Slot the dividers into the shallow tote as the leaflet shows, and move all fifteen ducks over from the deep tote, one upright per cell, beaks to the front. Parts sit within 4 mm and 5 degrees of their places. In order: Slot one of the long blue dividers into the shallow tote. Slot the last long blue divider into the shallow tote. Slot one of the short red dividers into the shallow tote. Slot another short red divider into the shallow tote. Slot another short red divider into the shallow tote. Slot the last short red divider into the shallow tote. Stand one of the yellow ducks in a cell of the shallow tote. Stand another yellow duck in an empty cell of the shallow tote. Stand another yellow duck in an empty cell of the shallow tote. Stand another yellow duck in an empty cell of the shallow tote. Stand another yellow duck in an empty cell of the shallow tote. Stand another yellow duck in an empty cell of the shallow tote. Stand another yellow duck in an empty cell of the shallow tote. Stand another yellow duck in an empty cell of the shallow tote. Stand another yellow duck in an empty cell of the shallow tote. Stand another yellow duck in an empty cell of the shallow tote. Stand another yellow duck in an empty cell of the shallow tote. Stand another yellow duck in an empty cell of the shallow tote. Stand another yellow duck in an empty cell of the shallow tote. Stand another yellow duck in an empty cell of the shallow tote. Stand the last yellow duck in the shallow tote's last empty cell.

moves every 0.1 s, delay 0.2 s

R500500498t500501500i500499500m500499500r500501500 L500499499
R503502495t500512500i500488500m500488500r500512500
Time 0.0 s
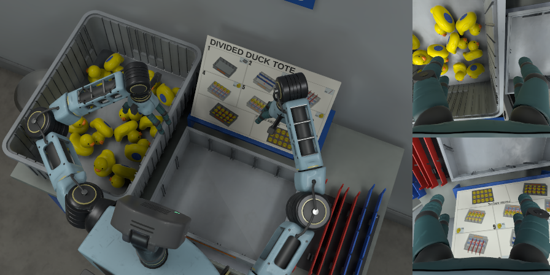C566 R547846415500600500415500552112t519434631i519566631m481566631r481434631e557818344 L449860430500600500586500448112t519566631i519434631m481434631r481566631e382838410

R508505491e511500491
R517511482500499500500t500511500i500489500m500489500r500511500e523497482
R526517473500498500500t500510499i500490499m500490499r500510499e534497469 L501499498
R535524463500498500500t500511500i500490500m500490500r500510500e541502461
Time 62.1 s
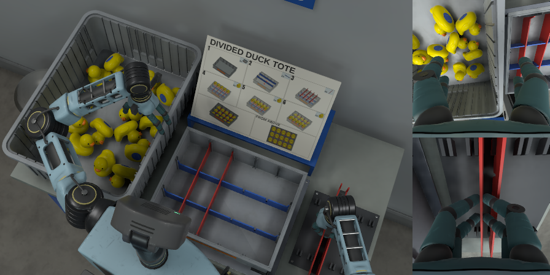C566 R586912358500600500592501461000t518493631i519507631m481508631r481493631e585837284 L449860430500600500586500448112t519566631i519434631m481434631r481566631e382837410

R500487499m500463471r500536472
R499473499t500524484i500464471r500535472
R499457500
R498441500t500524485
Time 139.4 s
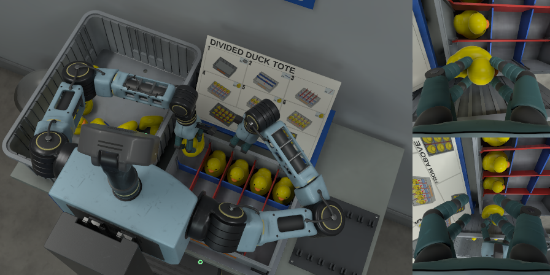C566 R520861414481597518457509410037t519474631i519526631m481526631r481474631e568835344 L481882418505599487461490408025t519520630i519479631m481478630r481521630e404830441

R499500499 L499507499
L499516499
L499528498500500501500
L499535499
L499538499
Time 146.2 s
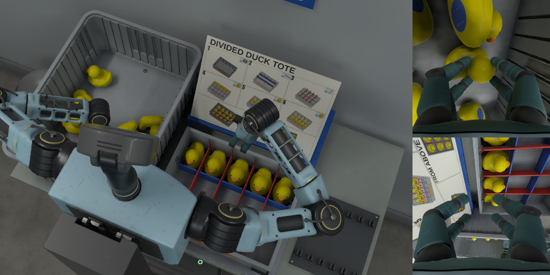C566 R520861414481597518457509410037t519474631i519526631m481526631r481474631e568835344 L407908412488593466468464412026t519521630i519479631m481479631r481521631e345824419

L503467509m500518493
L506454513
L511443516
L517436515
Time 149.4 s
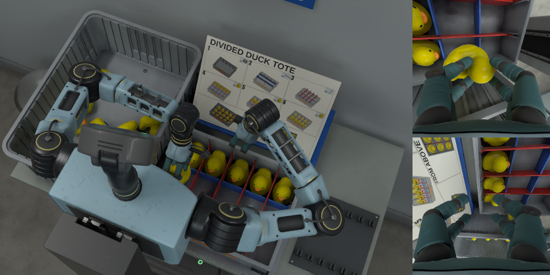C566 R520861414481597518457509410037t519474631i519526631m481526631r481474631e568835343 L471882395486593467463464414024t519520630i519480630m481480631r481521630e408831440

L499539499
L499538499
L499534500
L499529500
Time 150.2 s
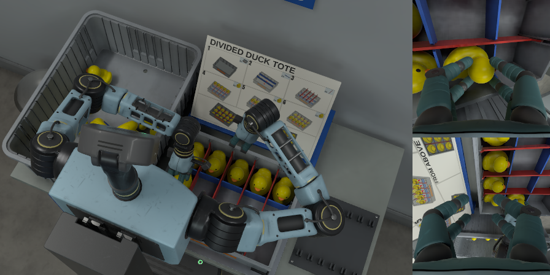C566 R520861414481597518457509410037t519474631i519526631m481526631r481474631e568835344 L471905395486593467463464414024t519520630i519480630m481480631r481521630e408840436

L499504500t499490497i501516494m501518493r501484494
hold
hold
L499502500t500492497i501512496m501514495r501487496
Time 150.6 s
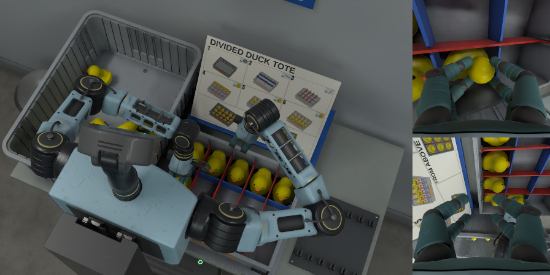C566 R520861414481597518457509410037t519474631i519526631m481526631r481474631e568835344 L471907395486593467463464414025t519521630i519480630m481480630r481521630e408840436

Lt500497499i500504499m500505499r500496499
Lt500501500i500499500m500499500r500501500
L499500500t500503500i500496500m500496500r500503500
L500493502t500504500i500494500m500494500r500504500
L501483505t500509500i500489500m500489500r500509500
L501466510500502500500t500509501i500491501
L500451514500503499500t500506501i500494501m500494501r500505501
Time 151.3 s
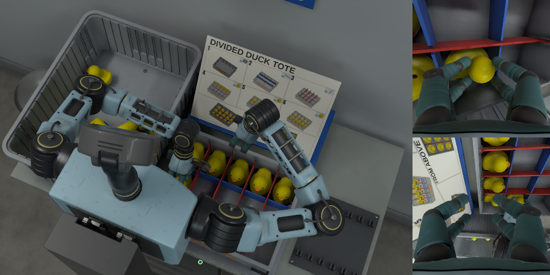C566 R520861414481597518457509410037t519474631i519526631m481526631r481474631e568835344 L472905396486593467463464414035t519526630i519474630m481474631r481526631e408840437

L498437515501507499500t500502501
L493428515502510499500e496466513
L487424515502512499500e493462513
L481426517502514498500e488463511
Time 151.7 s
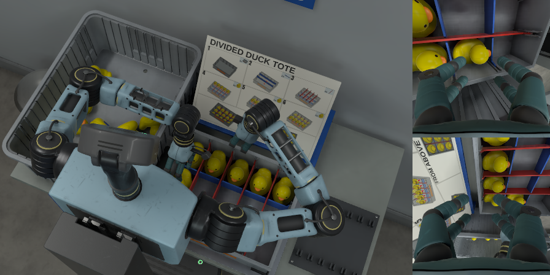C566 R520861414481597518457509410037t519474631i519526631m481526631r481474631e568835343 L471882402485594470456466417047t519532631i519468631m481468631r481531631e407831441

L468437524502515498500e476468508
L456452533502516499500e459467506
L445471541501516499500e445469501
Re501497501 L440486546501515500500
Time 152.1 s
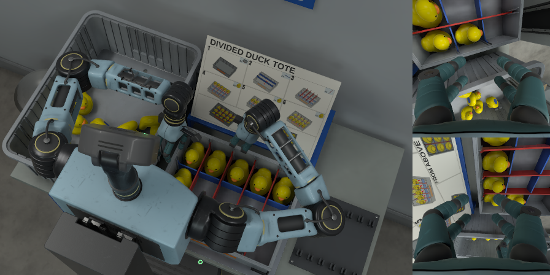C566 R520861414481597518457509410037t519474631i519526631m481526631r481474631e568835343 L460862411484595475441470425047t519532631i519468631m481468631r481531631e398819444

L437499548501514500500
L437507548501514500500
L437515547502514500500
L438520547502514501500
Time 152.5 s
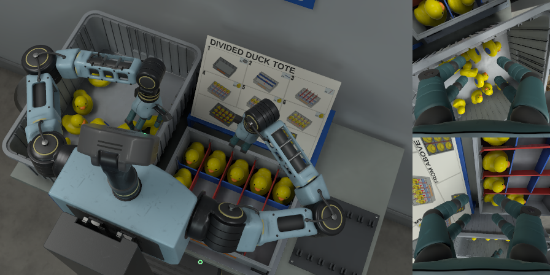C566 R520861414481597518457509410037t519474631i519526631m481526631r481474631e568834343 L443861427482596478430472435047t519532631i519468631m481468631r481531631e376814442

L438525546502514501500
L439527546502514501500
L439528546502514501500
L440528546502514501500
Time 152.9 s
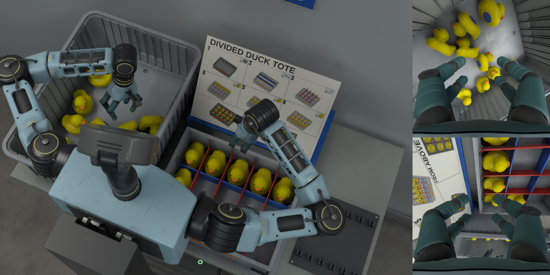C566 R520861414481597518457509410037t519474631i519526631m481526631r481474631e568834343 L422869444480596483420473447047t519532631i519468631m481468631r481531631e359815434

L440530545502514501500
L441532543502514501500
L446535537502513501500
L453537529502511501500
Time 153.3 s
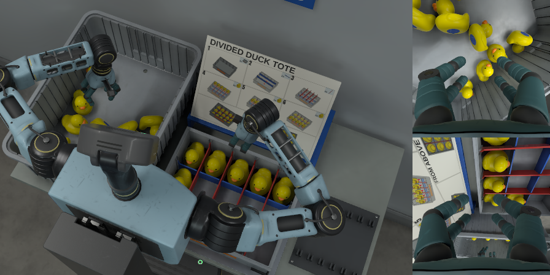C566 R520861414481597518457509410037t519474631i519526631m481526631r481474631e568834343 L403879461477597487412474460047t519532631i519468631m481468632r481531631e351815427

L466534518502508501500
L478527510
L488516504
hold
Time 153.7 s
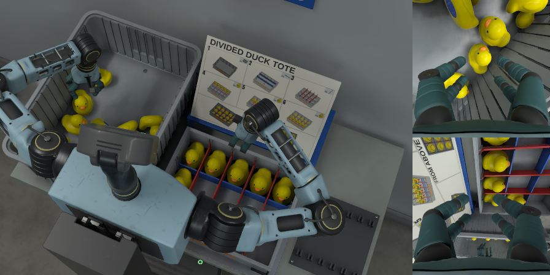C566 R520861414482597518457509410037t519474631i519526631m481526631r481474631e568834343 L390891469476597490409474469047t519532631i519468631m481468632r481531631e349817425

hold
L500500499
hold
hold
hold
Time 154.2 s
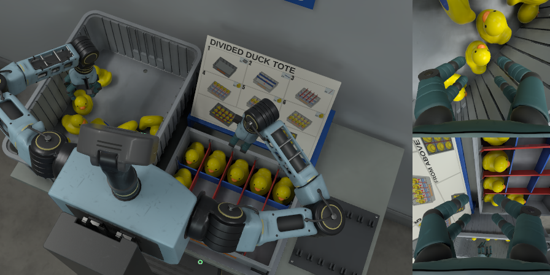C566 R520861414481597518457509410037t519474631i519526631m481526631r481474631e568834343 L389893470475597492409474469047t519532631i519468631m481468632r481531631e348817424

hold
L501499499
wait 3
L498507498
L496515496
L493526495
L492531494
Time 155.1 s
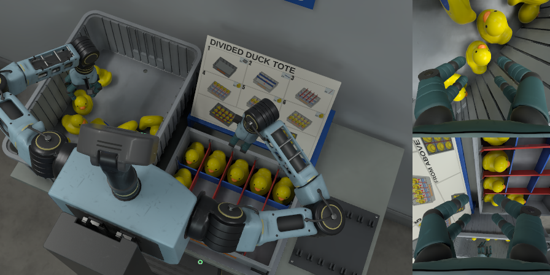C566 R520861414481597518457509410037t519474631i519526631m481526631r481474631e568834343 L388894470475597492409474469047t519532631i519468631m481468632r481531631e349818424

L492529495
L494524496
L496516497
L497511498
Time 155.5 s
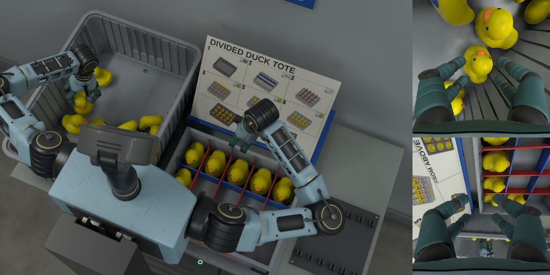C566 R520861414482597518457509410037t519474631i519526631m481526631r481474631e568834343 L385905468475596491409474469047t519532631i519468631m481468632r481531631e349821424

hold
hold
L500500499
hold
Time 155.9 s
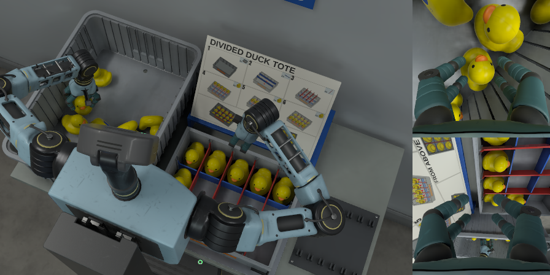C566 R520861414482597518457509410037t519474631i519526631m481526631r481474631e568834343 L385908468475597491409474469047t519532631i519468631m481468632r481531631e349821424

hold
L500500499t500488500i500512500m500512500r500488500
Lm500513500
L500501499t500487500i500512500m500513500r500487500
Lt500498499i500504499m500504499r500496499
Lt500495498i500509497m500511496r500489496
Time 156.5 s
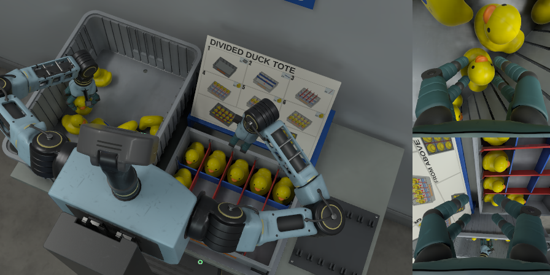C566 R520861414481597518457509410037t519474631i519526631m481526631r481474631e568834343 L385909468475597492409474469029t519522631i519477631m481476632r481524632e349822424

L500498499t500490496i500516494m500518493r500482493
L501491500t500492497i500512496m500514495r500485495
L503480500r500486495
L507464499t499494498
L511451496500501500500e494484497
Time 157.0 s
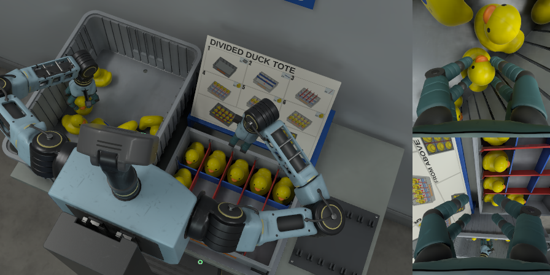C566 R520861414482597518457509410037t519474631i519526631m481526631r481474631e568834343 L385906468475597492408474469025t519520630i519479631m481478631r481522631e349821424

L521443489500503500500t499493498i500513496m500515495r500485495
L533441481500506499500t500491497i500515495m500517494r500483494
L544447471500509499500t500490497i500517494m500519493r500481493
L551454463499510500500
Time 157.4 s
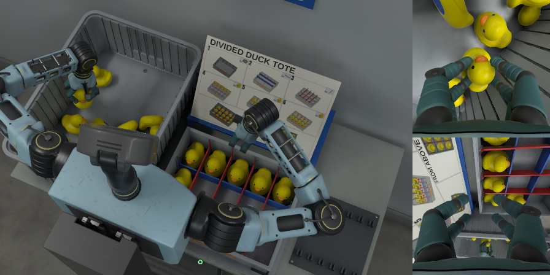C566 R520861414482597518457509410037t519474631i519526631m481526631r481474631e568834343 L390891466476597493408475471025t519521630i519479631m481478631r481522631e347816423

L555461458499511500500
L556464456499511500500
L556465456499511500500e529498527
L556465456499511500500e538496531
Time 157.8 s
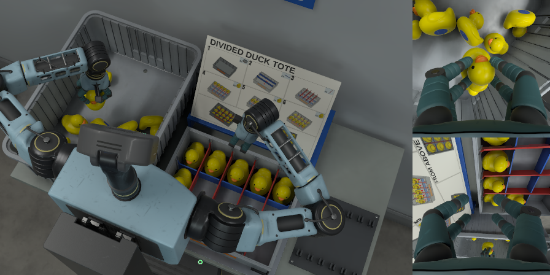C566 R520861414482597518457509410037t519474631i519526631m481526631r481474631e568834343 L407875453476597496405475482024t519520630i519479631m481478631r481522631e351815427

L557466456499511499500e546490533
L558467455499511499500e552479534
Re499501501 L559471454499511499500e561467531
L560476452499511500500e569463526
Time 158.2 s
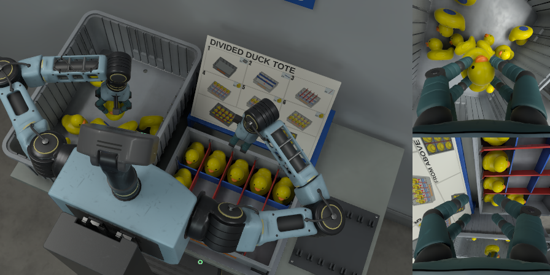C566 R520861414482597518457509410037t519474631i519526631m481526631r481474631e568835344 L429862436476597500403476497024t519520630i519479631m481478631r481522631e366811438

L561484451499511500500e576463519
L562492451500511500500e581474512
L562498451500511500500e582485505
L562504451499511499500e582496497
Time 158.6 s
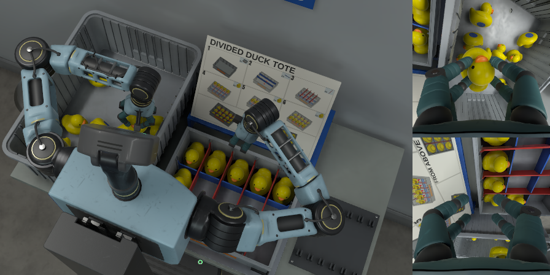C566 R520861414482597518457509410037t519474631i519526631m481526631r481474631e568835344 L449855419475597503404475510024t519520630i519479631m481478631r481522631e391799444

L560513452499511499500
L558524453499512499500
L554536456500512499500
L550544460500511499500
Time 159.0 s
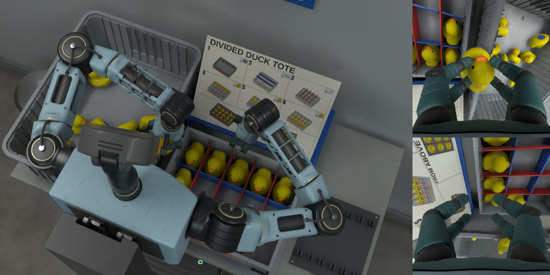C566 R520861414482597518457509410037t519474631i519526631m481526631r481474631e568835344 L467858405475597506406474521024t519520630i519479631m481478631r481522631e420799441

L543548465500510499500
L536546470499509499500
L526538477499507498500
L518528484500505498500
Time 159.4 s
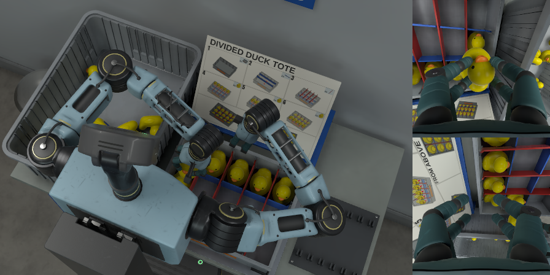C566 R520861414481597518457509410037t519474631i519526631m481526631r481474631e568835344 L484873391474596509410473533024t519520630i519479631m481478631r481522631e439808431

L509516491
L504507496
hold
Lt499495499i500511497m500513496r500487496
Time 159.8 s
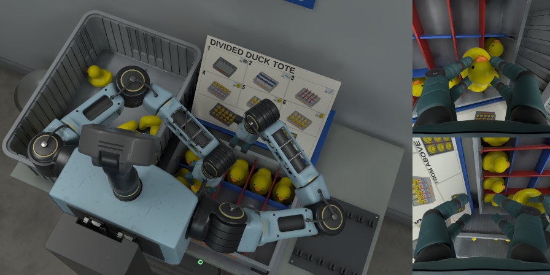C566 R520861414481597518457509410037t519474631i519526631m481526631r481474631e568835344 L490882386475596510411473538024t519520630i519479631m481478631r481522631e444812426

hold
Li500511496
Lt500494498
hold
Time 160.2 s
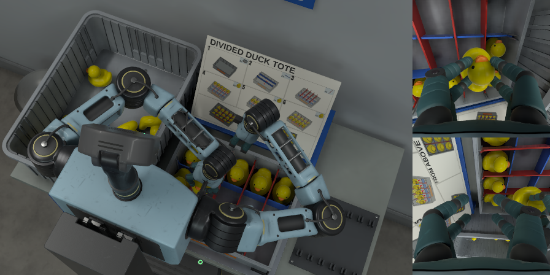C566 R520861414481597518457509410037t519474631i519526631m481526631r481474631e568835344 L490882386476597510411474538025t519521631i519479631m481478631r481522631e444812426

L497500500
hold
hold
hold
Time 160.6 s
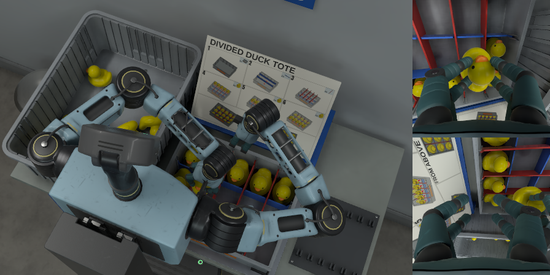C566 R520861414481597518457509410037t519474631i519526631m481526631r481474631e568835344 L490882386476597510411474538025t519521630i519479630m481478631r481522631e444812426

hold
L499507499
L498516499
L498528498501501499500
L498536499502501499500t499493498m500514495r500485495
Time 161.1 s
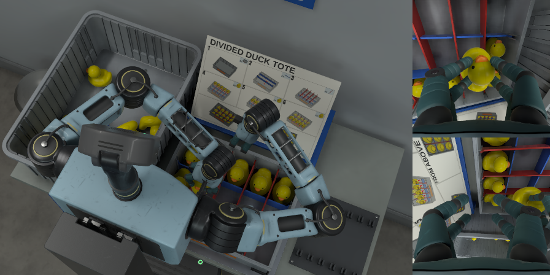C566 R520861414481597518457509410037t519474631i519526631m481526631r481474631e568835344 L490884386476597510411474538025t519521630i519479630m481478631r481522631e444813426

L498539499t499492497i500513495m500516494r500483494
L498538499t499491497i500515494m500518493r500481493
L499534499t500490497i500516494m500519493e500524494
L499529499e497527495
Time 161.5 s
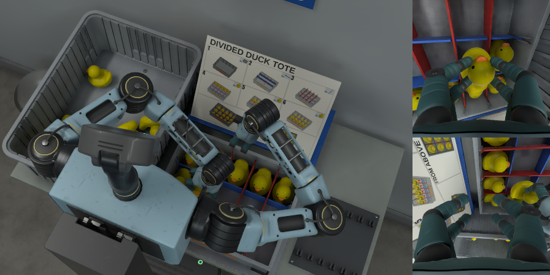C566 R520861414481597518457509410037t519474631i519526631m481526631r481474631e568835344 L489898386476596512411473538025t519520630i519480630m481478631r481522631e446820424

L498523499
L498517500
L499512500
L499508500t499495499i500510497m500513496r500486495e497511498
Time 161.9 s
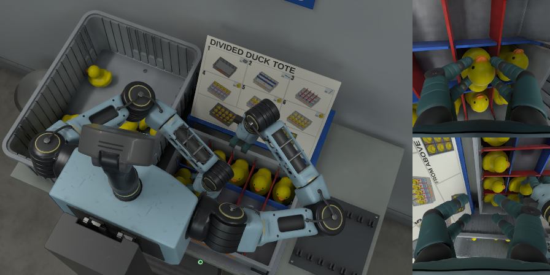C566 R520861414481597518457509410037t519474631i519526631m481526631r481474631e568835344 L489906386476596512411474538024t519520630i519480630m481478631r481522631e445827422

hold
hold
Lt500493498i500512497m500515495r500484495
Lt500491498i500514496m500517494r500482494
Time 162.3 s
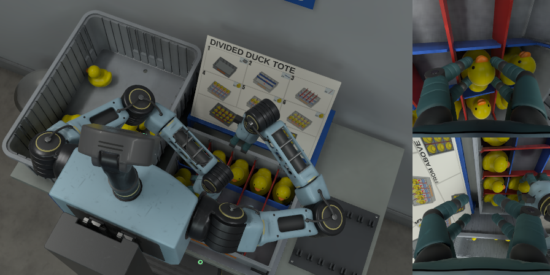C566 R520861414481597518457509410037t519474631i519526631m481526631r481474631e568835344 L489908386477597512411474538025t519521630i519480630m481478631r481522631e444830422

Lt500490497i500516495m500519493r500480493
hold
L499502499t500495499i500508498m500509497r500490497
Lt500501500i500499500m500499500r500501500
Lt500503500i500498500m500498500r500502500
Lt500504500i500496500m500496500r500503500
L499496499
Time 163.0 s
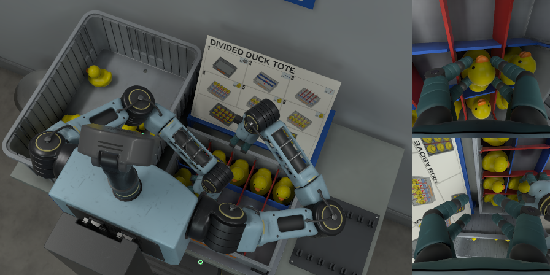C566 R520861414481597518457509410037t519474631i519526631m481526631r481474631e568835344 L489909386477597512411474538028t519523630i519478630m481477631r481525631e444830422

L501487499r500502500
L502472501499497499500r500501500
L502457505499493499500t499501500i500498500m500499500
L496445515498485498500
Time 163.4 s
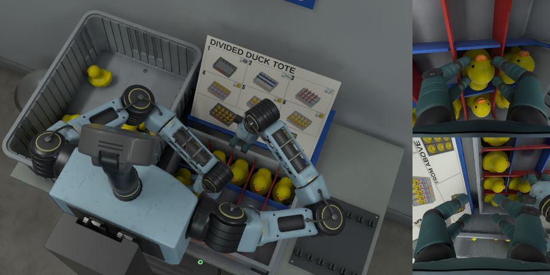C566 R520861414481597518457509410037t519474631i519526631m481526631r481474631e568835344 L490905386477597511411474537033t519525630i519476630m481474631r481526631e444828423

L486440529497476497500t499501500
L476440542496470496500e452475538
L469442550495467496500e442475537
L466445553494466498500
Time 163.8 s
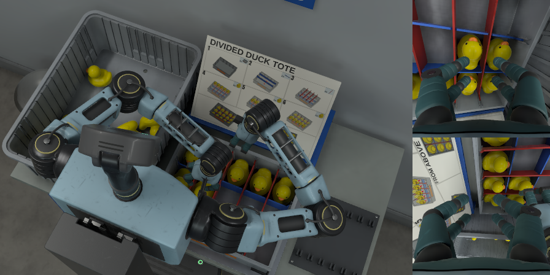C566 R520861414481597518457509410037t519474631i519526631m481526631r481474631e568835344 L486883396480598501403480511036t518526630i519474630m481474631r481526631e434821433

L465447555494466500500
L463452557493465501500
L461460561493465502500
L457472565492465503500
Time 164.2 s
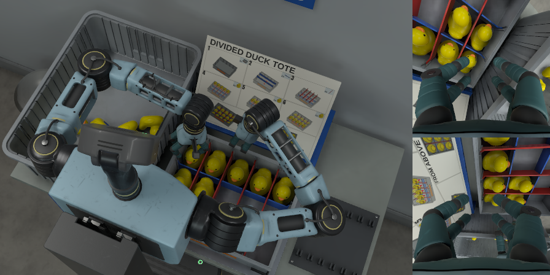C566 R520861414481597518457509410037t519474631i519526631m481526631r481474631e568835343 L475865416484598486406481473036t518526630i519474630m481474631r481526631e413814443

L456484568492465504500
L454495570492465506500e454496498
L454503570491465507500
L457516566491465508500
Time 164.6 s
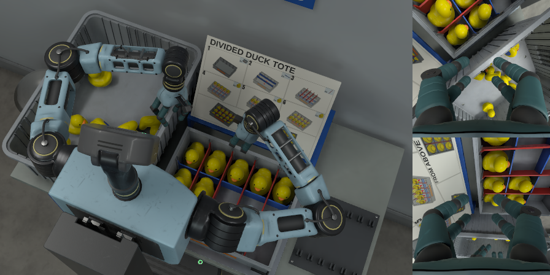C566 R520861414481597518457509410037t519474631i519526631m481526631r481474631e568835343 L461860439489595470426472439036t518526630i519474630m481474631r481526631e393812445

L462534558490465509500
L469553547490466511500
L475567537490467512500
L480572525491470512500
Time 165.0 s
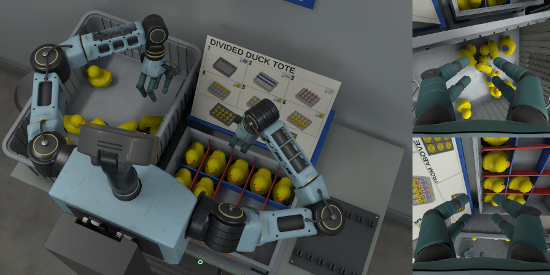C566 R520861414481597518457509410037t519474631i519526631m481526631r481474631e568835343 L451869457494590456455458421036t518526630i519474630m481474631r481526631e388816444

L484571513492474511500
L488561502495481508500
L492546496497489505500e510518495
L496529494
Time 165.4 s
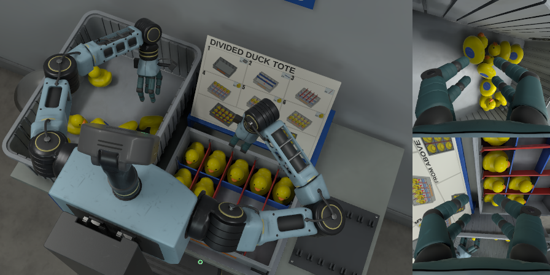C566 R520861414481597518457509410037t519474631i519526631m481526631r481474631e568835343 L445895464498583445489445417036t518526630i519474630m481474631r481526631e393827443

L498514496501498501500
hold
hold
hold
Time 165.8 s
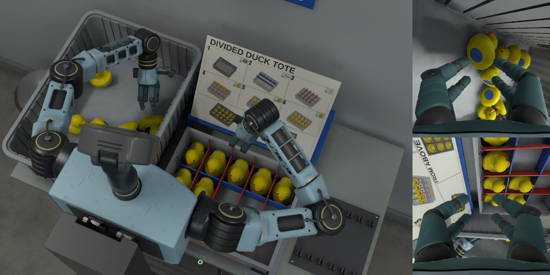C566 R520861414481597518457509410037t519474631i519526631m481526631r481474631e568835343 L445901463498583444492445417036t518526630i519474630m481474631r481526631e394829442

L500499499500500500500
hold
hold
hold
hold
